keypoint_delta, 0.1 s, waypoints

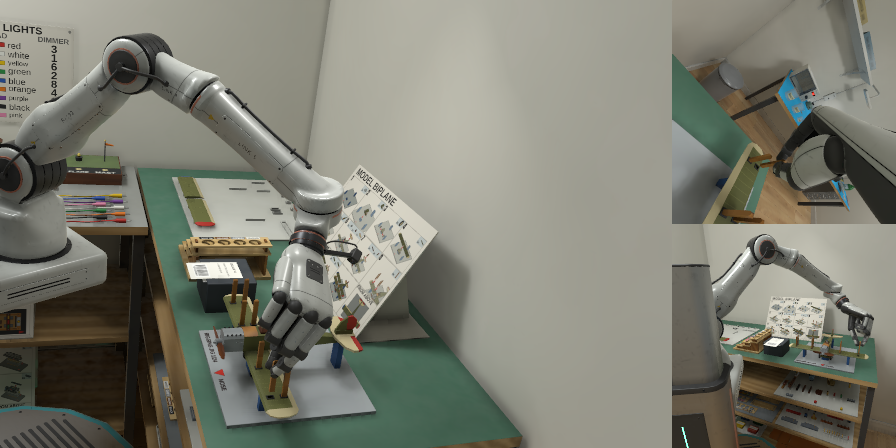R 4 659 969, -37 90 -24, 33 -11 -94, 0, tips 22 57 176, 24 78 178, 9 64 89, -14 61 79, -31 59 72. Base. Camera 793, 6 38 92, 99 -16 0

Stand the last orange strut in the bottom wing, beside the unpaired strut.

R500504500499500500500501500t502515495i502485494m500499500r500500500l501500500 B500500501
